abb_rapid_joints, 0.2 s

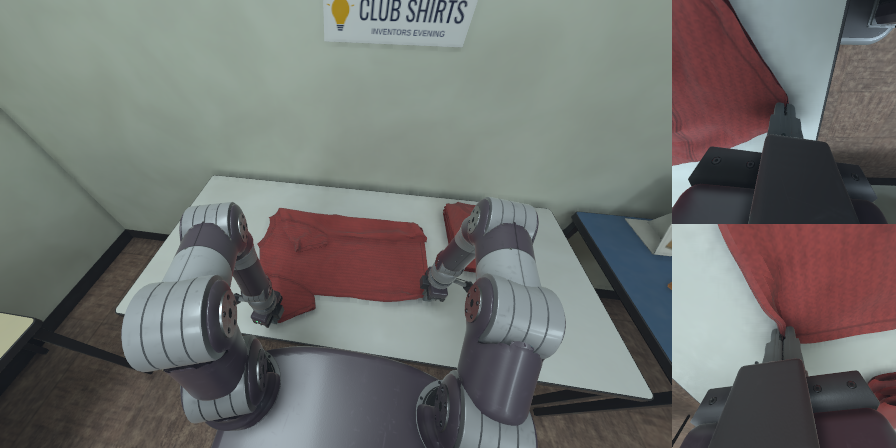R joints 9 49 28 93 0 10 -100, 424 -248 15, 1 0 -100, 100 0 1, 6. L joints 18 12 77 93 -7 -2 -110, 271 254 17, 1 0 -100, -99 17 -1, 2. Torso joints 726. Base. Camera 18 12 838, 64 9 -77, 15 -99 0
T_ROB_R: MoveAbsJ [9.3,48.6,27.5,93.1,0.4,10.2,-99.9], vmax, fine, tool0;
T_ROB_R: g_MoveTo 6.0;
T_ROB_L: MoveAbsJ [17.5,11.7,77.4,92.5,-7.2,-1.9,-110.2], vmax, fine, tool0;
T_ROB_L: g_MoveTo 2.2;
Set_torso [726.3];
Set_base [0.0,0.0,0.0];

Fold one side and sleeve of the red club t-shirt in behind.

T_ROB_R: MoveAbsJ [9.1,48.2,29.5,90.7,0.5,11.2,-99.7], vmax, fine, tool0;
T_ROB_R: g_MoveTo 7.4;
T_ROB_L: MoveAbsJ [16.4,16.6,67.7,97.1,-7.9,-1.3,-107.8], vmax, fine, tool0;
T_ROB_L: g_MoveTo 1.7;
Set_torso [732.5];
